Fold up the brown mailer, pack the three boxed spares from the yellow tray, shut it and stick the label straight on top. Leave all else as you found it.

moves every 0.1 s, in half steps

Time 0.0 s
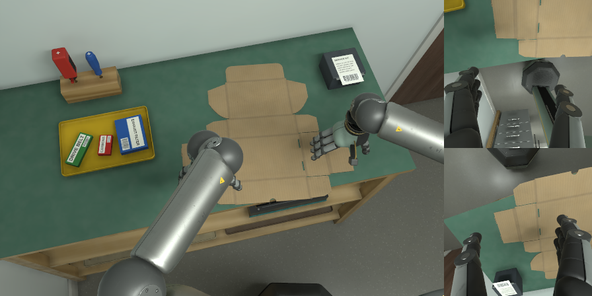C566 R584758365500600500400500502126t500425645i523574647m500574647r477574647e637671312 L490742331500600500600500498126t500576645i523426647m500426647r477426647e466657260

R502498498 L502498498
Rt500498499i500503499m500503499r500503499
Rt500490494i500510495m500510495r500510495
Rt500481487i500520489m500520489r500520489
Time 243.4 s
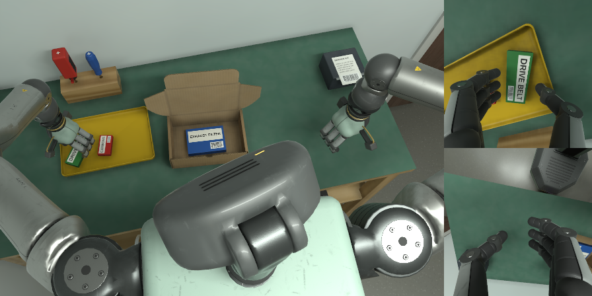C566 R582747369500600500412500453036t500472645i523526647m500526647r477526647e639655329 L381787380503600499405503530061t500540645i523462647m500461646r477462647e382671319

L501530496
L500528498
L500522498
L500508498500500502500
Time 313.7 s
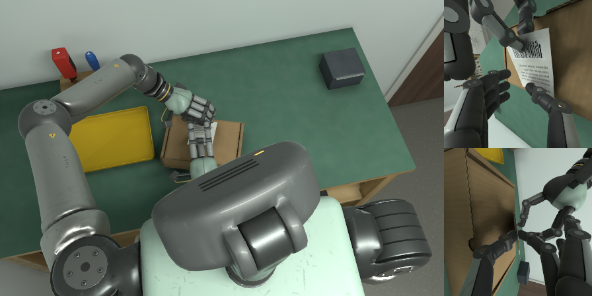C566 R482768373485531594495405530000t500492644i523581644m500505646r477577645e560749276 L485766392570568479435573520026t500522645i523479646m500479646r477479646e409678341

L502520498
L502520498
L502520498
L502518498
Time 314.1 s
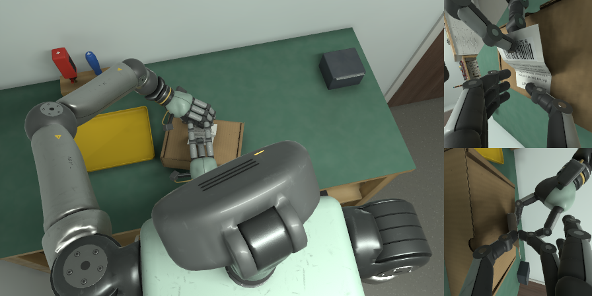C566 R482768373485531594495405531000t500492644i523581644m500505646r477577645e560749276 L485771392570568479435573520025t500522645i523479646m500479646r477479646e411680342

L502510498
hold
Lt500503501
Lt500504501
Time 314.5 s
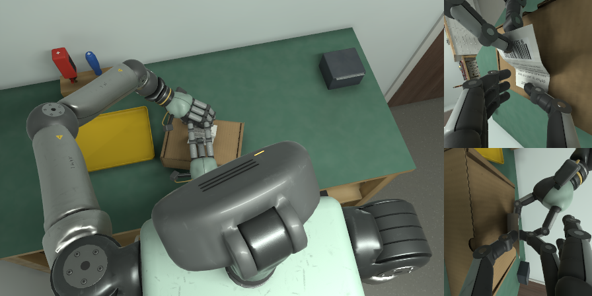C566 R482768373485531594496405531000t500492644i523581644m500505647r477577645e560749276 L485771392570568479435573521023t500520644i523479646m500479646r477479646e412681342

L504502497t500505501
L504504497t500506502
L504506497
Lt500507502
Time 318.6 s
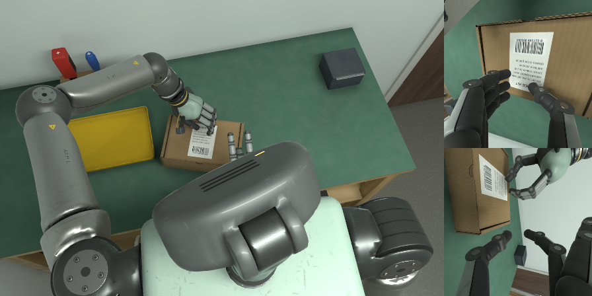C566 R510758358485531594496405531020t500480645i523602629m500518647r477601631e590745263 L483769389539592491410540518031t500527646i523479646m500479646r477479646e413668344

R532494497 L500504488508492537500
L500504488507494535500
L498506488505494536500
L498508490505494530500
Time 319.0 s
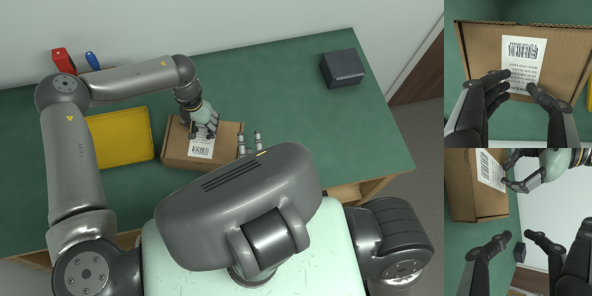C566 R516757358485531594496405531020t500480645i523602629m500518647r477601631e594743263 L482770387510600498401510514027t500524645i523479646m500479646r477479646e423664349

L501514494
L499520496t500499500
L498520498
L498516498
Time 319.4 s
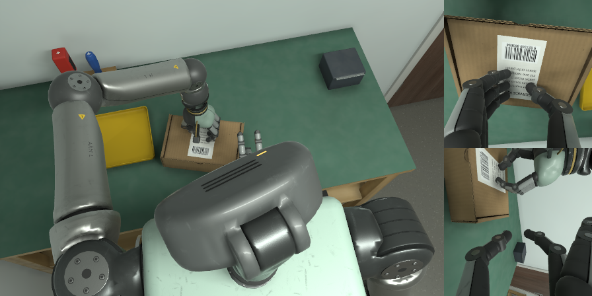C566 R516757358485531594496405530020t500480645i523602629m500518647r477601631e594743263 L482773387503600500401503513026t500522645i523479646m500479646r477479646e427665350

hold
L502504490
L500488476
L496480458
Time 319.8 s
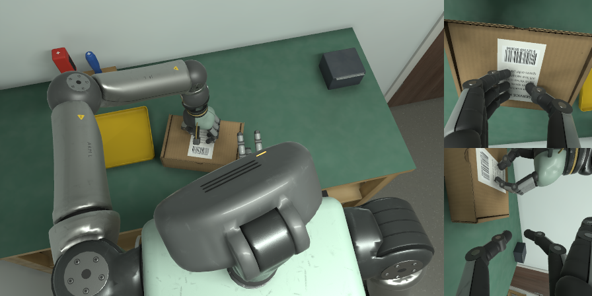C566 R516757358485531594496405531020t500480645i523602629m500518647r477601631e594743263 L482773386503600500401503513025t500522645i523479646m500479646r477479646e426664349

L493482444e468484491
L494500448
L496522474
L499528494
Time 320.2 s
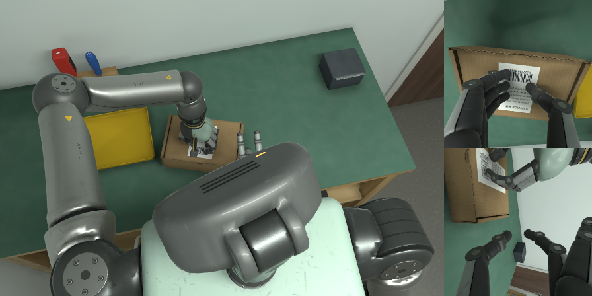C566 R516757357485531594496405530020t500480645i523602629m500518647r477601631e594743263 L481773376504600500401504513026t500523645i523479646m500479646r477479646e421664348

hold
L502510500500500500500
hold
hold
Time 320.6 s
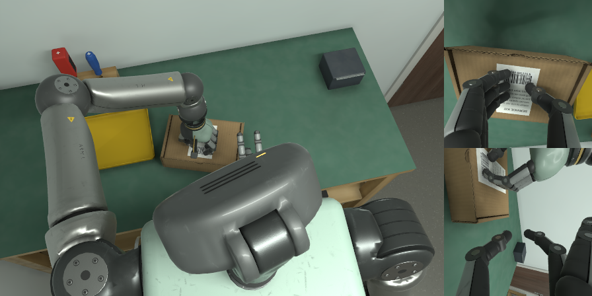C566 R516757358485531594496405530020t500480645i523602629m500518647r477601631e594743263 L481774376502600500401502512025t500522644i523479646m500479646r477479646e422664348

Lt500502501
hold
R500500500
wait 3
L498468500
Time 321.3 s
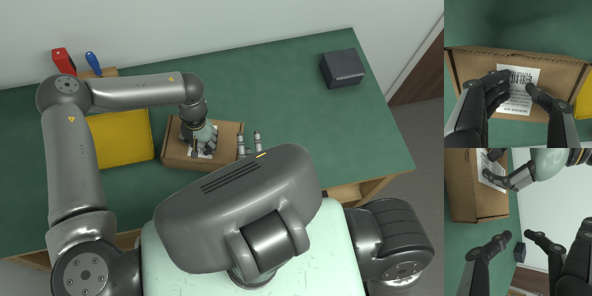C566 R516757358485531594496405530020t500480645i523602629m500518647r477601631e594743263 L481774376502600500401502512025t500522644i523479646m500479646r477479646e422664348

L490430500t500503502
L465418495t500500501
R499498496 L442428489t500499500e439450471
L423438487e434456464
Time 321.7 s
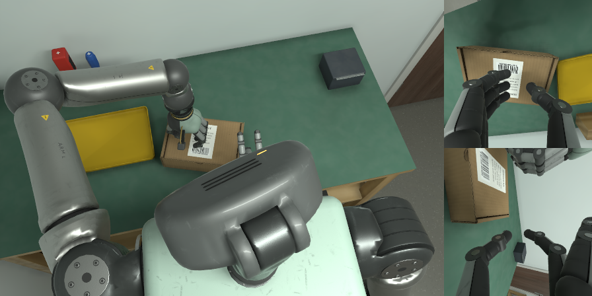C566 R516757358485531594496405530020t500480645i523602629m500518647r477601631e594743263 L471758375503600500401503513027t500523646i523479646m500479646r477479646e413655344

L424448489t500499499e437462461
L452470493
hold
hold
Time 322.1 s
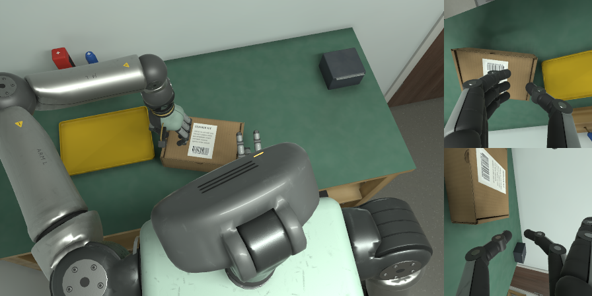C566 R516757358485531594495405530020t500480645i523602629m500518647r477601631e594744263 L463752374504600500401504513026t500523645i523479646m500479646r477479646e404650338

hold
hold
hold
hold
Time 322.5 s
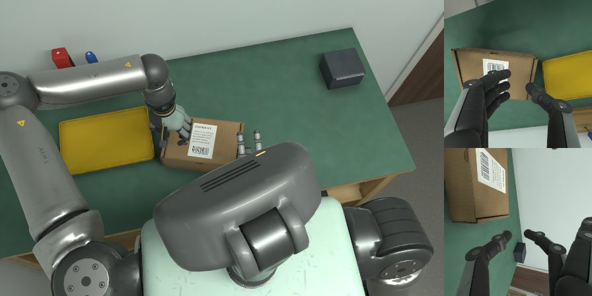C566 R516757358485531594496405530020t500480645i523602629m500518647r477601631e594744263 L463752374503600499401503513026t500523645i523479646m500479646r477479646e404650339

L500498498
hold
hold
hold
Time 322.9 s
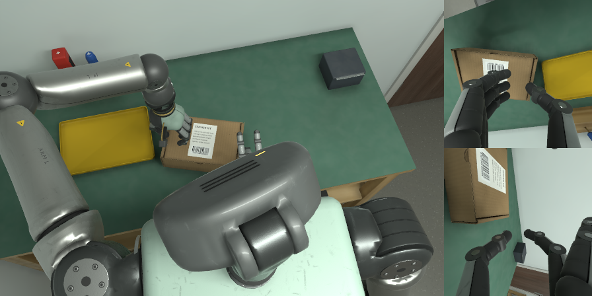C566 R516757358485531594496405530020t500480645i523602629m500518647r477601631e594744263 L463752374503600499401503513026t500523645i523479646m500479646r477479646e404650338

hold
hold
hold
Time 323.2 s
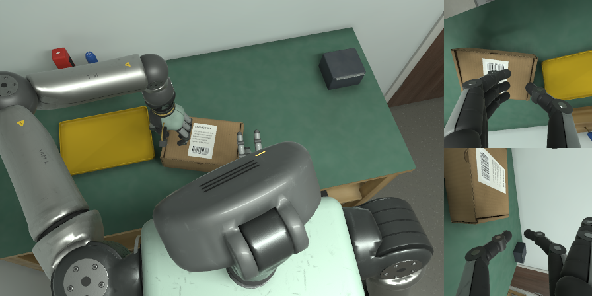C566 R516757358485531594496405530020t500480645i523602629m500518647r477601631e594744263 L463752374503600499401503513026t500523645i523479646m500479646r477479646e404650338

hold
hold
hold
hold
hold
hold
hold
hold
hold
hold
R502498498
done
